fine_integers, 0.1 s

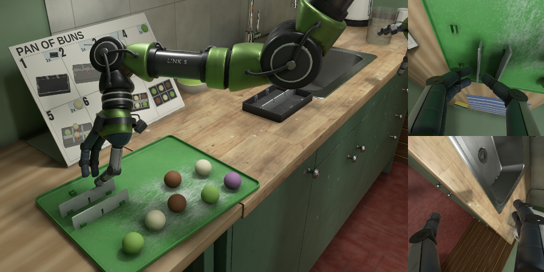R 508 -298 128, 63 -11 -77, 76 -13 64, 126, tips 0 -75 146, 12 74 147, -12 74 147. L 331 702 66, 1 44 -90, -95 -27 -14, 16, tips 0 17 145, 12 -15 146, -12 -16 146. Base. Camera -366 783 540, 78 -37 -50, -43 -90 -1
50778,-29813,12839,19479,16364,5912,12610,0,-7486,14558,1152,7367,14672,-1151,7367,14672,33105,70154,6558,-22144,16150,3697,1577,0,1740,14519,1152,-1543,14636,-1151,-1552,14650,0,0,0

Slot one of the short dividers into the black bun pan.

50785,-29796,12841,19483,16365,5916,12610,0,-7483,14560,1152,7360,14675,-1151,7360,14675,33163,70156,5545,-22145,16151,3696,1584,0,1688,14468,1152,-1536,14633,-1152,-1545,14647,5,12,1
